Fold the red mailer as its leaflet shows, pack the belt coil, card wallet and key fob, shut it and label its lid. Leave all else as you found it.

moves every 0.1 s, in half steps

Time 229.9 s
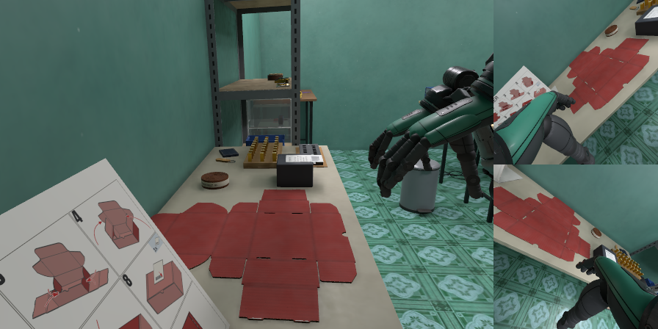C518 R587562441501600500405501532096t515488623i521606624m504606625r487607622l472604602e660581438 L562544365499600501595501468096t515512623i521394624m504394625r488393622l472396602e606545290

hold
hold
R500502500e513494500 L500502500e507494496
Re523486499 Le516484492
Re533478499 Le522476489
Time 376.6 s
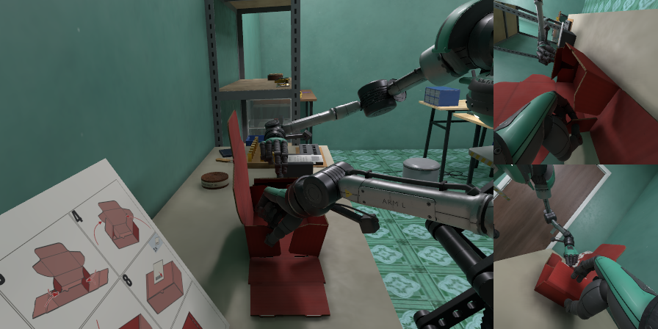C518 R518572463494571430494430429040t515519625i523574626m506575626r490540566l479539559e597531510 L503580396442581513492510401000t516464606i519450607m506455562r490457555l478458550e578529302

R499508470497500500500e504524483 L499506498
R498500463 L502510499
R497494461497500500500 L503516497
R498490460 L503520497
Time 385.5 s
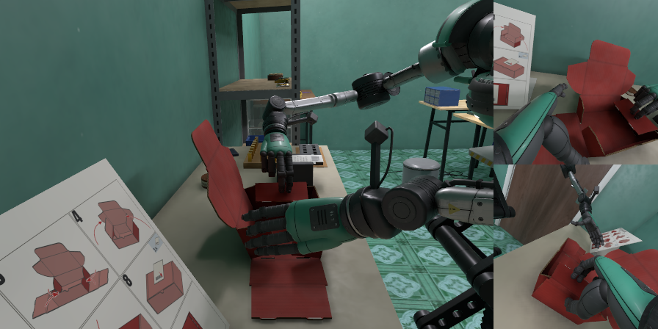C518 R518572444499597476496476403038t515521624i524573626m506575625r490541564l478540559e592525510 L519565380501562579600500498096t515536606i527357597m504362612r483360602l469376584e602519284

Lm500494497r499495496
Lm500494497r499496496
Lm500494497
Lm500494496r500499499
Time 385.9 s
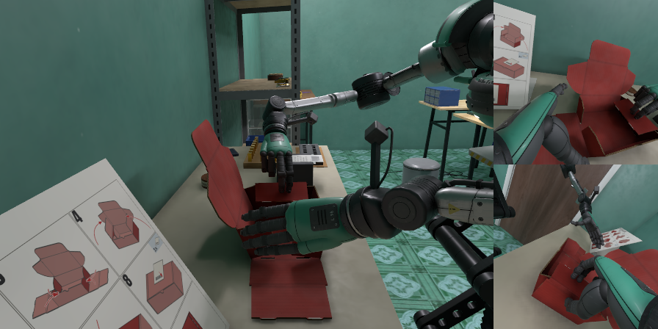C518 R518572444499597476496476403038t515521624i524573626m506575625r490541564l478540559e592525510 L519565380501562579600500498096t515536606i527357597m504353608r482355597l469376584e602519284

L497508500m500494495
L487538503500498500500m500495495
L479564509500496500500
L479574525500494500500m500498498
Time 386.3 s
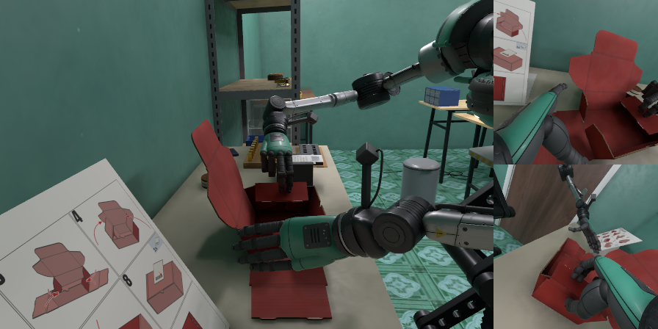C518 R518572444499597476496476403038t515521624i524573626m506575625r490541564l478540559e592525510 L516574381500562579600500500096t515536606i527357597m504347602r482355597l469376584e602525287

L482568541500494500500
L488550551
L493530555
L495514551
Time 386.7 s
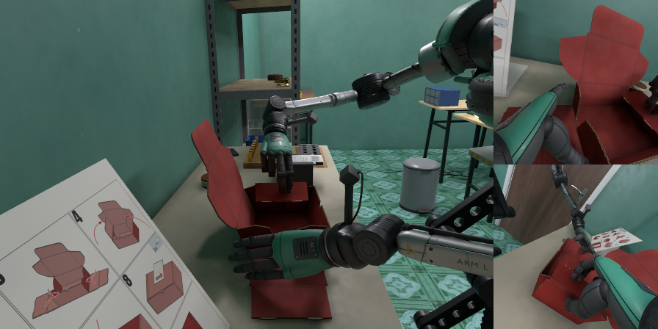C518 R518572444499597476496476403038t515521624i524573626m506575625r490541564l478540559e592525510 L513584392499561579600500502096t515536606i527357597m504346602r482355597l469376584e601540297

L494506543500502500500
L494502533500506500500
Rt500501500 L494500528500508500500
hold
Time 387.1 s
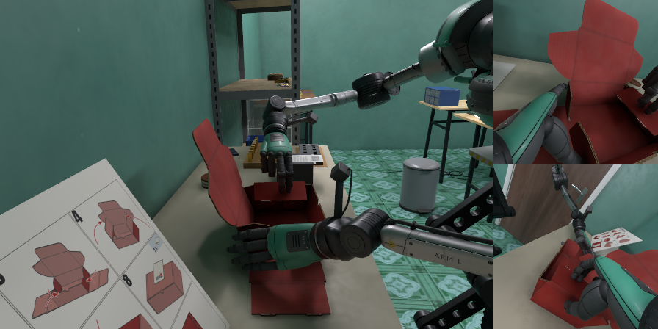C518 R518573444499597476496476403042t514517624i524573626m506575625r490541564l478540559e592525510 L512584399503561579600500497096t513537605i527357597m504346602r482355597l469376584e597543302

hold
Rt501507500i500498500m500499500l501500499
Rt501508500r500500498l501500498
R503504500 Lt503496505i494519515m500525517r505531520l502504504
R503504503494500499500t501507499r500500498l500500498 L499500506t503490510i494524519m500540520l503508509
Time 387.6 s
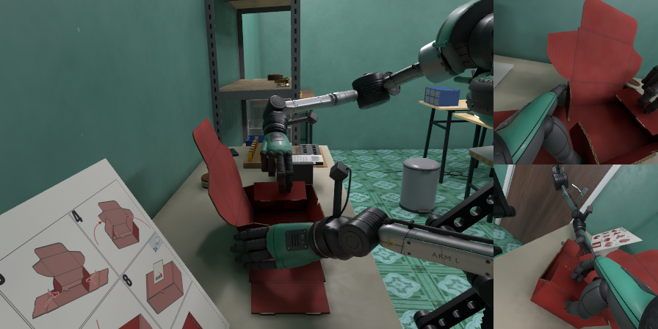C518 R518572444499597476496476403041t514518625i524573626m506574625r490541563l479540557e592525510 L512584399503561579600500497096t513537606i523364603m504361613r485372611l471379588e596543302

R501504504492500499500t502505499i500499499l500500499 Lt503487511i496513510l502511511
R501504507492500499500m500501500 L502502509t502488509i500506503l501505505
R499504506493500501500r500500501l500500501 Lt503489508l500505504
R501504504492502499500t501508499i500499500m500500499 L502500509500498500500t503490508i501505503l500502502
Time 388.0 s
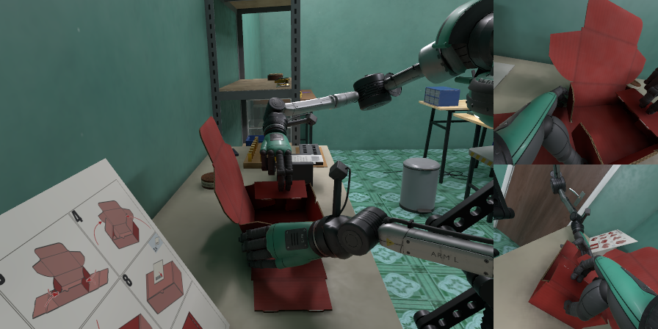C518 R518572446498596471496471404041t515517624i524572625m506575625r490541563l479540557e593525511 L512584399502562579600500498096t513533611i521371607m503380620r487385617l472388597e597544302

R502504506492502499500t501512499i500497500m500497499r500500499l500500499 L502500509t503494504i500507505m501508502
R501504507492500499500t501514498m500496499r500500497l501501498 L502500509t503498499m501508502
R501504504492500499500i500497500 Lt502500498r500502501
Rt501510499i500499500m500500501r500500497l501501498 L502500509t502499500i501507505m501506502
